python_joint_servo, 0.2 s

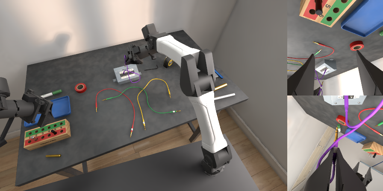R joints 10 49 57 38 35 -76, 618 -89 157, 20 87 -46, -91 -1 -42, 6. L joints -7 -2 116 40 65 -46, 399 298 149, 45 -37 -81, 70 72 6, 70. Camera 24 -19 696, 56 -15 -82, -26 -97 0
right.servo_j([0.168, 0.847, 0.988, 0.663, 0.609, -1.325])
right.gripper.move(0.006)
left.servo_j([-0.120, -0.043, 2.030, 0.696, 1.138, -0.810])
left.gripper.move(0.070)

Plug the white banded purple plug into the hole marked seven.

right.servo_j([0.130, 0.894, 1.005, 0.601, 0.580, -1.438])
right.gripper.move(0.000)
